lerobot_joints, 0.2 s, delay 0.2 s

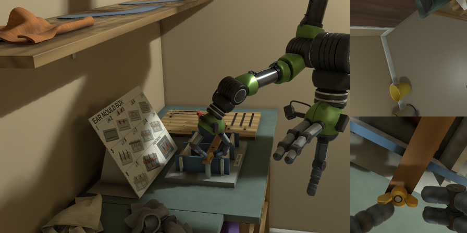R joints -15 12 72 -17 -44 -154, 600 -110 96, 4 0 -100, -100 6 -4, 26, tips 0 -23 128, 12 20 130, -12 20 130. L joints 25 29 82 0 -105 0, 683 498 325, 66 30 -69, -63 -29 -72, 126, tips 0 75 145, 12 -74 147, -12 -74 147. Torso joints 809. Base. Camera 1128 1125 690, -30 -90 -31, -94 33 -5
{"right_j1.pos": -14.5, "right_j2.pos": 12.1, "right_j3.pos": 71.5, "right_j4.pos": -17.1, "right_j5.pos": -43.8, "right_j6.pos": -154.0, "right_grip.pos": 21, "right_thumb_x.pos": 0.0, "right_thumb_y.pos": -22.5, "right_thumb_z.pos": 127.9, "right_index_x.pos": 11.5, "right_index_y.pos": 20.5, "right_index_z.pos": 129.6, "right_middle_x.pos": -11.5, "right_middle_y.pos": 20.4, "right_middle_z.pos": 129.7, "left_j1.pos": 24.7, "left_j2.pos": 29.1, "left_j3.pos": 82.4, "left_j4.pos": 0.0, "left_j5.pos": -105.0, "left_j6.pos": 0.2, "left_grip.pos": 100, "left_thumb_x.pos": 0.0, "left_thumb_y.pos": 75.2, "left_thumb_z.pos": 145.4, "left_index_x.pos": 11.5, "left_index_y.pos": -74.1, "left_index_z.pos": 146.5, "left_middle_x.pos": -11.5, "left_middle_y.pos": -74.1, "left_middle_z.pos": 146.5, "t1.pos": 809.4, "forward.pos": 0.0, "left.pos": 0.0, "turn_left.pos": 0.0}

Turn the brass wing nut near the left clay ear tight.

{"right_j1.pos": -13.2, "right_j2.pos": 14.4, "right_j3.pos": 69.2, "right_j4.pos": -12.6, "right_j5.pos": -45.0, "right_j6.pos": -159.8, "right_grip.pos": 14, "right_thumb_x.pos": 0.0, "right_thumb_y.pos": -17.6, "right_thumb_z.pos": 128.2, "right_index_x.pos": 11.5, "right_index_y.pos": 16.4, "right_index_z.pos": 129.9, "right_middle_x.pos": -11.5, "right_middle_y.pos": 15.9, "right_middle_z.pos": 129.8, "left_j1.pos": 24.6, "left_j2.pos": 29.1, "left_j3.pos": 82.4, "left_j4.pos": 0.0, "left_j5.pos": -105.0, "left_j6.pos": 0.2, "left_grip.pos": 100, "left_thumb_x.pos": 0.0, "left_thumb_y.pos": 75.2, "left_thumb_z.pos": 145.4, "left_index_x.pos": 11.5, "left_index_y.pos": -74.1, "left_index_z.pos": 146.5, "left_middle_x.pos": -11.5, "left_middle_y.pos": -74.1, "left_middle_z.pos": 146.5, "t1.pos": 809.4, "forward.pos": 0.0, "left.pos": 0.1, "turn_left.pos": 0.0}
